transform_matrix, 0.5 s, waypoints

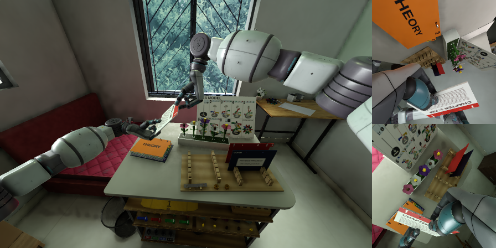R 793 29 336, -5 77 -63, -20 -63 -75, 0, tips 22 46 153, 25 69 155, 9 56 79. L 791 136 237, -2 -80 60, 27 58 77, 0, tips 21 -51 153, 25 -69 155, 9 -54 88. Base. Head 0 32. Camera 243 0 572, 85 0 -53, 0 -100 0
right matrix: 0.979 -0.196 -0.049 0.793 -0.087 -0.626 0.775 0.029 -0.183 -0.754 -0.630 0.336; gripper: 0.000; thumb: 0.022 0.046 0.153; index: 0.025 0.069 0.155; middle: 0.009 0.056 0.079
left matrix: 0.962 0.271 -0.016 0.791 -0.176 0.577 -0.797 0.136 -0.207 0.770 0.603 0.237; gripper: 0.000; thumb: 0.021 -0.051 0.153; index: 0.025 -0.069 0.155; middle: 0.009 -0.054 0.088
base: 0.000 0.000 0.000
head: -0.001 0.559

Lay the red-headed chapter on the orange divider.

right matrix: 0.982 -0.185 -0.047 0.794 -0.082 -0.629 0.773 0.029 -0.173 -0.755 -0.633 0.336; thumb: 0.022 0.043 0.153; index: 0.024 0.073 0.154; middle: 0.009 0.055 0.080
left matrix: 0.962 0.271 -0.016 0.791 -0.176 0.577 -0.797 0.137 -0.207 0.770 0.603 0.236; thumb: 0.024 -0.070 0.145; index: 0.029 -0.048 0.146; middle: 0.009 -0.054 0.081
head: -0.002 0.562
